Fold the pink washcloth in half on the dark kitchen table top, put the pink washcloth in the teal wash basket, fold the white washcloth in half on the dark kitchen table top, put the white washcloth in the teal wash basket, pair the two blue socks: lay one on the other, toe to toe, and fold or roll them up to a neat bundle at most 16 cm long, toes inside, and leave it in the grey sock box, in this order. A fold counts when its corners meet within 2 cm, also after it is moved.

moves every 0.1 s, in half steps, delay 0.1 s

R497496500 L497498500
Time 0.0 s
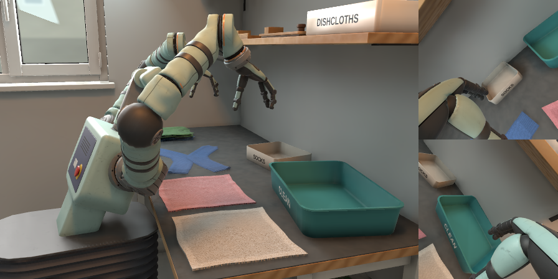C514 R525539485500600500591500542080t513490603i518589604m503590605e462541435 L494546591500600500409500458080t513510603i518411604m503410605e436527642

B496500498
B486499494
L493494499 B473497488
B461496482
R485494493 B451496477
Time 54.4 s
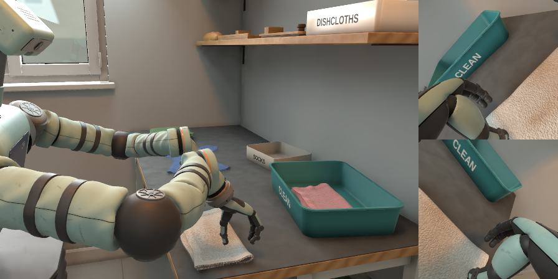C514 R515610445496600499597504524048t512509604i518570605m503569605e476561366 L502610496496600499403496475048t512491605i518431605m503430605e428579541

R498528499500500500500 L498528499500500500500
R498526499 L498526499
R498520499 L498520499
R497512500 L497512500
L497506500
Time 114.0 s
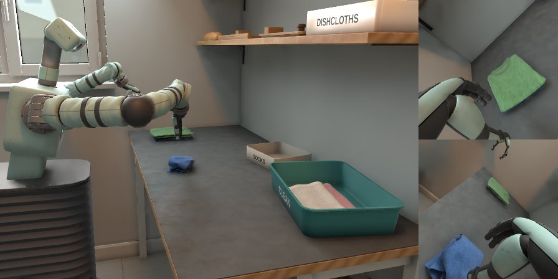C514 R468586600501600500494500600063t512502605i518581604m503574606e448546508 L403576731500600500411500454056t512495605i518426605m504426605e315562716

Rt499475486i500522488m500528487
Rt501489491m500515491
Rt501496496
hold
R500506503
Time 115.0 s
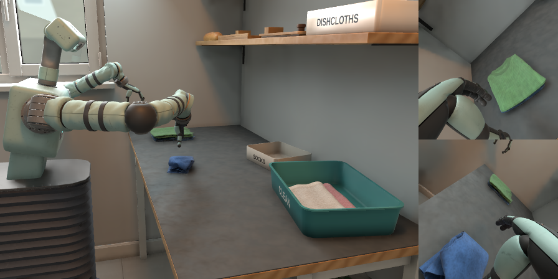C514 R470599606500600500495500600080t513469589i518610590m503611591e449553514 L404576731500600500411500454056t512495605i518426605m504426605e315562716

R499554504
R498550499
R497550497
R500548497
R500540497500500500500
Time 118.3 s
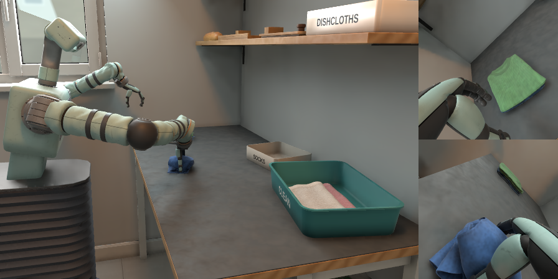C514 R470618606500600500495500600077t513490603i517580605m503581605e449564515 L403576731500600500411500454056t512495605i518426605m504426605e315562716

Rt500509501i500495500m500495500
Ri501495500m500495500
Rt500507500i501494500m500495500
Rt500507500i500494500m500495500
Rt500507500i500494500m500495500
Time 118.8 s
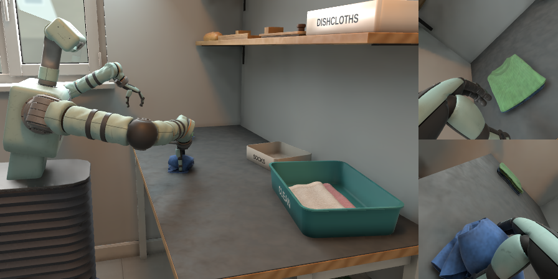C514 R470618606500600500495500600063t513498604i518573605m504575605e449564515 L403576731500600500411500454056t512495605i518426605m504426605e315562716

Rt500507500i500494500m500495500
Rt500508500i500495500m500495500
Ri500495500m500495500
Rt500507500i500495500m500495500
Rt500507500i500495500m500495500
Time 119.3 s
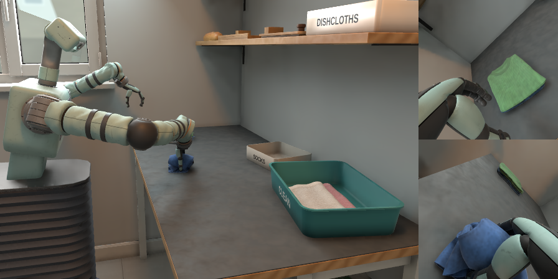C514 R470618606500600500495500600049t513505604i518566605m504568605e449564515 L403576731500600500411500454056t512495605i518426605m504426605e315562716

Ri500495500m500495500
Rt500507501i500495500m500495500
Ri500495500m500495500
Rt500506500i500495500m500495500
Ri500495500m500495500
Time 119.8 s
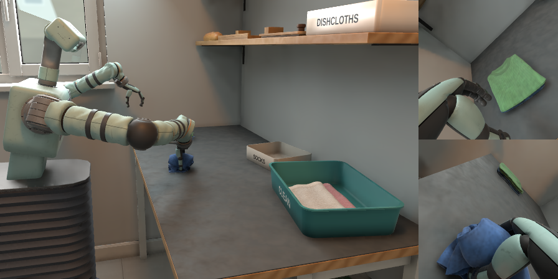C514 R470618606500600500495500600038t513510605i518560605m504562605e449564515 L403576731500600500411500454056t512495605i518426605m504426605e315562716

R498500499i500495500m500495500
Rt500506500i500494500m500494500
Rt500501500i500494500m500494500
Ri500493499m500494499
Ri500493499m500493499
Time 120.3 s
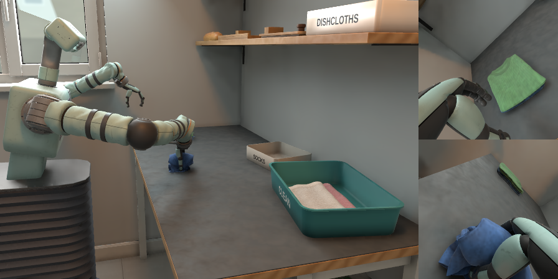C514 R470618606500600500495500600030t512512605i518554606m504555606e449564515 L403576731500600500411500454056t512495605i518426605m504426605e315562716

Rm500494499
Ri500496500m500494500
Rt501510499i499495498m500498499
Rt502523496i499488495m500494497
Rt503534491i499481491m500490495
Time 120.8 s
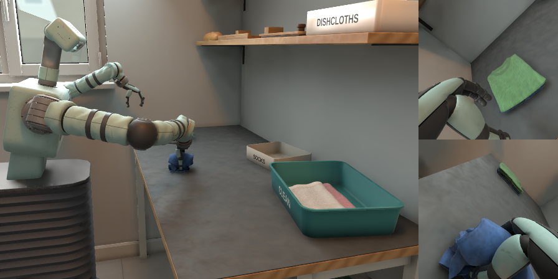C514 R470618606500600500495500600019t513516604i517546604m504549605e449564515 L403576731500600500411500454056t512495605i518426605m504426605e315562716

Rt503532489i499481491m500490495
Rt503527490i499482492m500491496
Rt503526490m501491497
Rt503527489i499481491m501490496
Ri498480490m501489495
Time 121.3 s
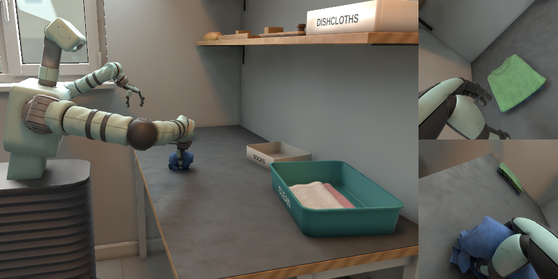C514 R470618606500600500495500600008t513524603i518544604m504546604e449565515 L403576731500600500411500454056t512495605i518426605m504426605e315562716

R498494496t503528488i497479490m500488495
R498486496
R498474499t503527489i498480490
R498458499t502526491i497481491m500489495
R498448499500504500500t502523493i498483493m500490496
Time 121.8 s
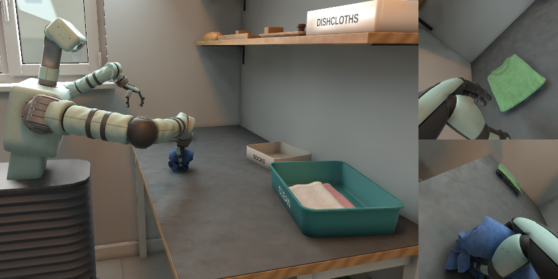C514 R470613606500600500495500600008t513523604i518543605m505545605e449562515 L404576731500600500411500454056t512495605i518426605m504426605e315562716

R497444497500512500500t501522493i498484493m499491496
R497444497500520500500t501520494i498485493m498491496
R498446499500526500500t501519496i499487495m499492497
R498446499502530501500t502516496i499489495m500493497
R498446499502532501500t502515497i499490496e498452496
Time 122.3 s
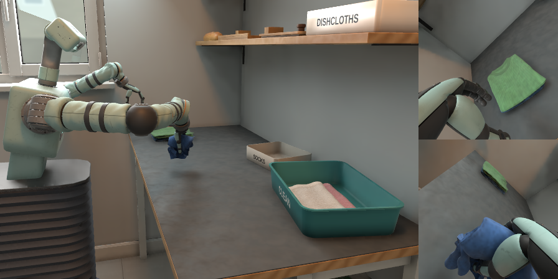C514 R470600606500600500512500599010t512520605i518543606m503544606e449553513 L403576731500600500411500454056t512495605i518426605m504426605e315562716

R500446497500532500500t502514497i499491496m501494497
R498448499500530500500t502513498i498492497m501495498
R497454497500526500500i498492497
R497466497500518500500i498491497
R500480497500512500500
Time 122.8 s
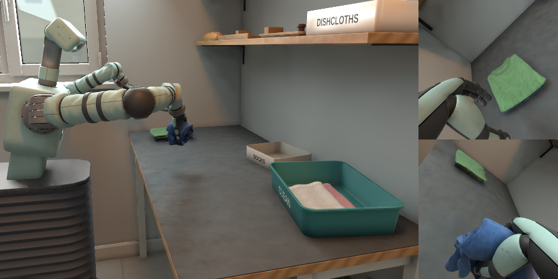C514 R470587606499600500539500592012t510519605i518543606m503544606e448540512 L403576731500600500411500454056t512495605i518426605m504426605e315562716

R500490497t503512498i499492497
Rt503511498i500494498
Rt503510498m500496498
Ri500495498
B503500500
Rt504512498 B513500500
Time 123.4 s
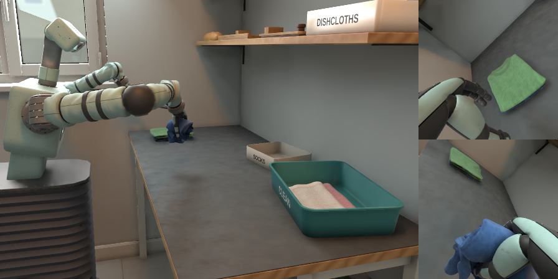C514 R470586606499600500542500591012t509518605i518542605m503543606e448539512 L403576731500600500411500454056t512495605i518426605m504426605e315562716

Ri499494498m501496498 B526500500
B539500500
B548500500
Rt503513498 B551500500
Rt503514498i499493497m500495498 B549500500
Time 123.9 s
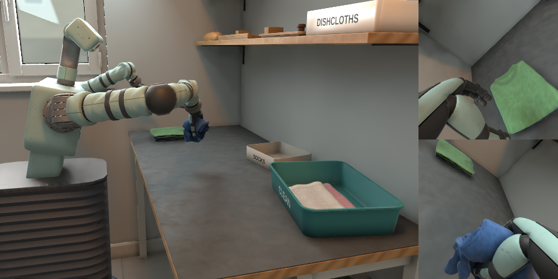C514 R489586612499600500542500591012t510518605i519542605m504543606e464539517 L422576736500600500411500454056t512495605i518426605m504426605e331562720

B544500500
B534500500
Rt503515497i498492497 B520500500
Ri498491497m500494497
hold
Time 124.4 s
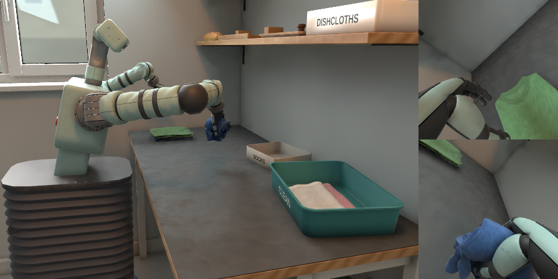C514 R507586617499600500541500591011t510519605i519543606m503544606e484539522 L440576741500600500411500454056t512495605i518426605m504426605e350562725

Rt503513498i498492497
Rt503512498i498493497m501495498
Rt503510499i498494498m501496498
Rt503509499i499495498
hold
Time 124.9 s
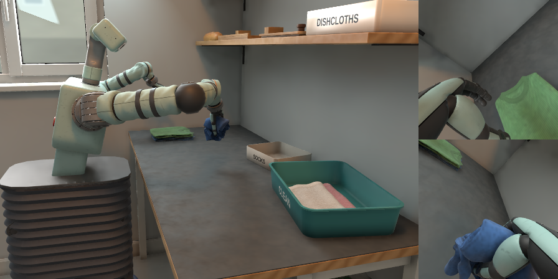C514 R506586616499600500542500591012t509518605i518542605m503543606e484539522 L439576741500600500411500454056t512495605i518426605m504426605e351562725

Rt503509499
Ri499496499m500497499
hold
hold
hold
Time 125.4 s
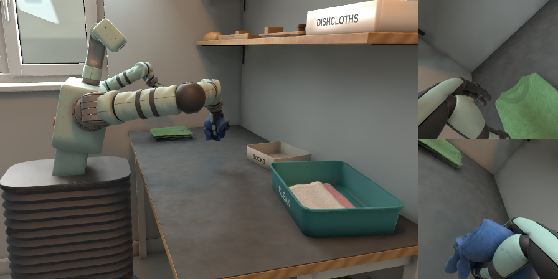C514 R506586616499600500542500591013t510517605i518543606m503544607e484539522 L439576741500600500411500454056t512495605i518426605m504426605e351562725

hold
Rt503511499i499494498m500496498
hold
R501496498
R514498499501506498500m501496498
R531500500503514497500t503510498
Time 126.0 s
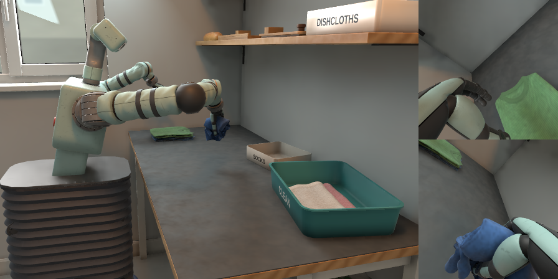C514 R508586616500600500543500590013t510518605i518543606m503543607e484539522 L439576741500600500411500454056t512495605i518426605m504426605e351562725

R556504503504522495500t503509498
R575504504505528494500i500495498
R583504505507532492500t503509499
R584506506507534492500t503512498i499493497m500495498
R585506505508534491500t503514498i499493497
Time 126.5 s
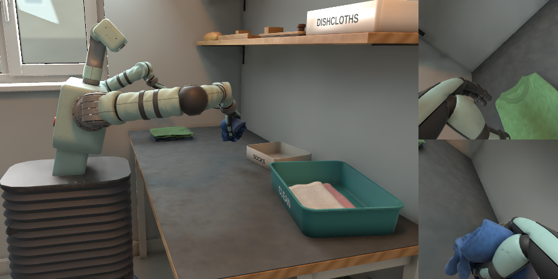C514 R528588619505600504565494576012t510517605i518541605m503543606e486542529 L439576741500600500411500454056t512495605i518426605m504426605e351562725

R585504505508534491500t503514498i499494498
R585506505507534492500t504513498i499495498
R585506505507534492500t505511499i499496499m500497498
R584508506508532491500i499497499
R579512507505530491500t505510499
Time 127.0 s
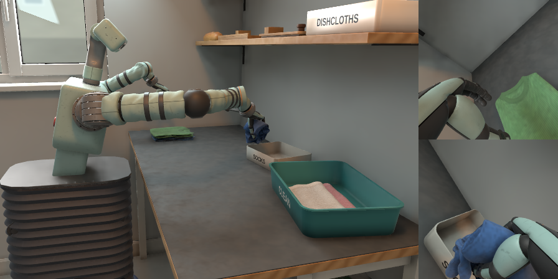C514 R550590621512599508583486555012t509517605i518541605m503543606e487546539 L439576741500600500411500454056t512495605i518426605m504426605e351562725

R564526505504524493500t504509499
R547542506502514494500
R533556507503506497500t504510499
R525562508
R516558506500502497500
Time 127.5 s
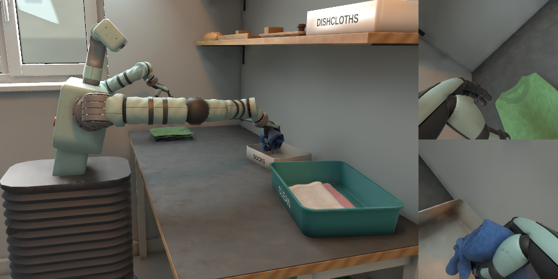C514 R565603624516598508589482542012t509518605i518542606m503543606e485556557 L439576741500600500411500454056t512495605i518426605m504426605e351562725

R507552501
R500544500
R497538497t504509499
R497526497m501497499
R497514497
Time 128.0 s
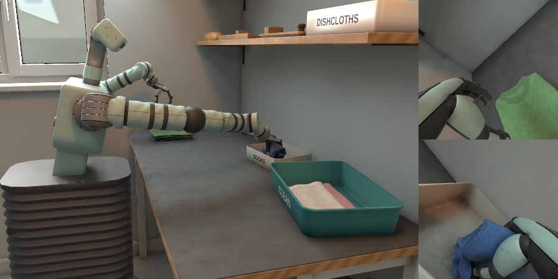C514 R567615625517598508589481541012t509518605i518542606m503543606e483564564 L439576741500600500411500454056t512495605i518426605m504426605e351562725

R495506496
Rt503509499
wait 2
Rm500496498
Rt503507500i500501500m500498499
Rt503497501i501514503m499509502
Rt502484501i501532502m499526503
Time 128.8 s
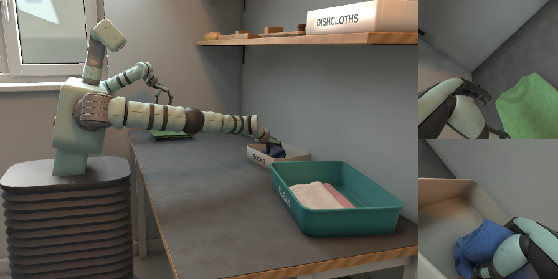C514 R567616624517598508589481541012t510518605i518543606m503543606e482564564 L439576741500600500411500454056t512495605i518426605m504426605e351562725

Rt501476499i500540499m500535501
Rt501473497i499530497m501533497
Rt502478497
Rt503483496i499510497m500511497
Rt504487496m500507498
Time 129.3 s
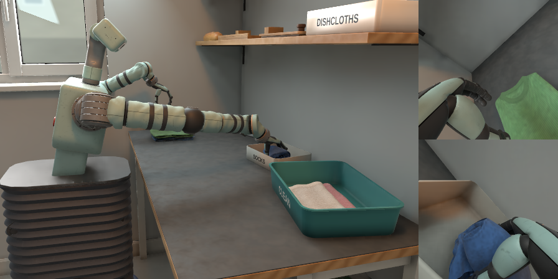C514 R567615624517598508589481541076t510495605i518584606m504584606e482564564 L439576741500600500411500454056t512495605i518426605m504426605e351562725

Rt504490497m500504499
R497498497
R497488497
R497472497t502499499
R495452496t500503501e508470488
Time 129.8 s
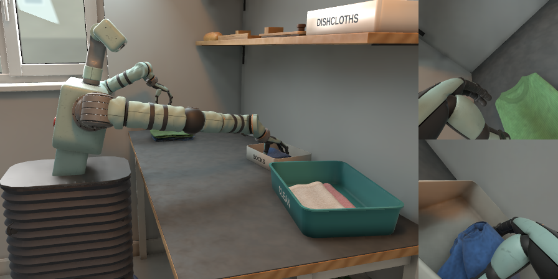C514 R567615624517598507589481541080t514484601i518589604m503589605e483564564 L439576741500600500411500454056t512495605i518426605m504426605e351562725

R495440496t499505502
R495438496t498505502
R493438496
R488436495
R478430492t500501500
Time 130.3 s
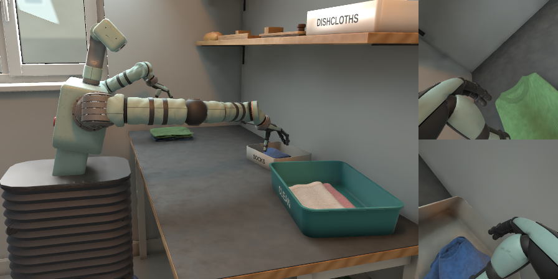C514 R567601624518598508589481541080t513489603i518589604m503589605e485555559 L439576741500600500411500454056t512495605i518426605m504426605e351562725

R465426488
R451428484499502504500
R436434479498506509500e501450453
R426442479498510511500e497446458
R420448476495512515500
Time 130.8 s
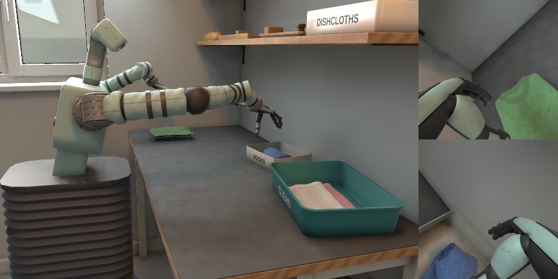C514 R556582621516599507590483539080t513490603i518589604m503589605e487543546 L439576741500600500411500454056t512495605i518426605m504426605e351562725

R416452475493512518500
R416454475493514518500
R429460478495512515500
R448472484497508510500
R468482491496504507500
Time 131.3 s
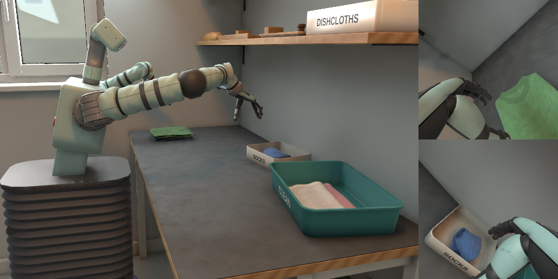C514 R535570615504600501596496529080t513490603i518589604m503589605e484529537 L439576741500600500411500454056t512495605i518426605m504426605e351562725

R487492494498502506500
R497496497
hold
hold
hold
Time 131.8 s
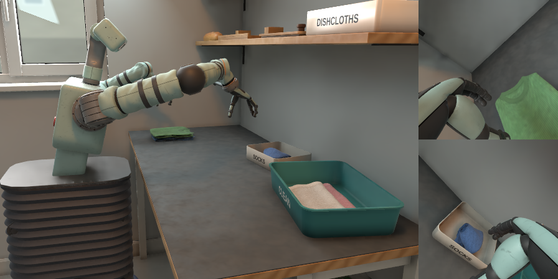C514 R531568614500600500596500527080t513490603i518589604m503589605e483527537 L439576741500600500411500454056t512495605i518426605m504426605e351562725

hold
hold
hold
hold
hold
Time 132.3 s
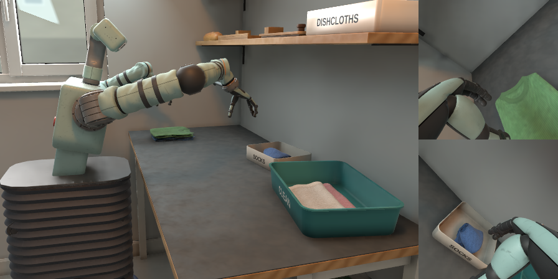C514 R531568614500600500596500527080t513490603i518589604m503589605e483527537 L439576741500600500411500454056t512495605i518426605m504426605e351562725

hold
hold
hold
hold
hold
